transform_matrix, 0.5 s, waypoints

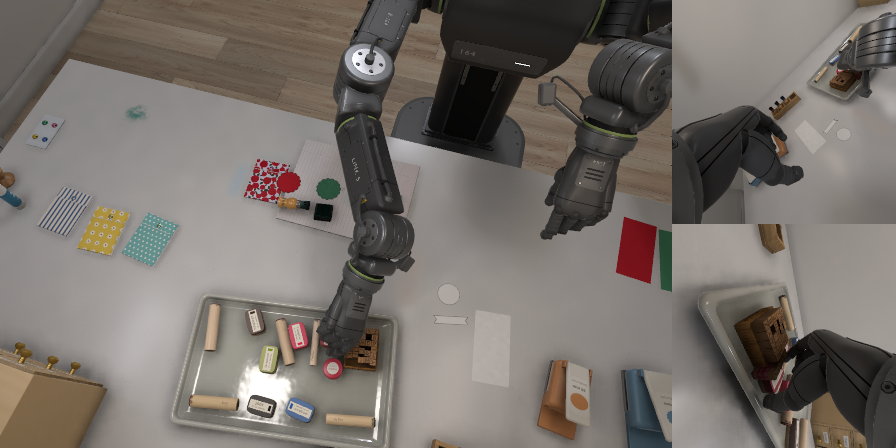R 782 -166 32, 24 -48 -84, 95 31 9, 34, tips 12 8 105, 13 72 105, 5 37 63, -8 34 55, -17 33 50. L 577 91 223, 0 0 -100, -100 0 0, 26, tips 13 -13 105, 13 -66 105, 5 -37 63, -8 -34 55, -18 -33 50. Camera 921 -96 797, -39 -14 -91, -30 95 -2
right matrix: -0.216 0.947 0.237 0.782 0.820 0.308 -0.483 -0.166 -0.530 0.090 -0.843 0.032; gripper: 0.034; thumb: 0.012 0.008 0.105; index: 0.013 0.072 0.105; middle: 0.005 0.037 0.063; ring: -0.008 0.034 0.055; little: -0.017 0.033 0.050
left matrix: 0.000 -1.000 -0.002 0.577 -1.000 0.000 0.001 0.091 -0.001 0.002 -1.000 0.223; gripper: 0.026; thumb: 0.013 -0.013 0.105; index: 0.013 -0.066 0.105; middle: 0.005 -0.037 0.063; ring: -0.008 -0.034 0.055; little: -0.018 -0.033 0.050

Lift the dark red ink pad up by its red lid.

right matrix: -0.223 0.945 0.241 0.781 0.818 0.316 -0.481 -0.166 -0.530 0.090 -0.843 0.026; gripper: 0.027; thumb: 0.013 0.014 0.105; index: 0.013 0.068 0.105; middle: 0.005 0.037 0.062; ring: -0.008 0.034 0.056; little: -0.018 0.033 0.050
left matrix: 0.000 -1.000 -0.002 0.578 -1.000 0.000 0.001 0.091 -0.001 0.002 -1.000 0.223; thumb: 0.013 -0.012 0.105; middle: 0.005 -0.037 0.062; ring: -0.009 -0.034 0.056
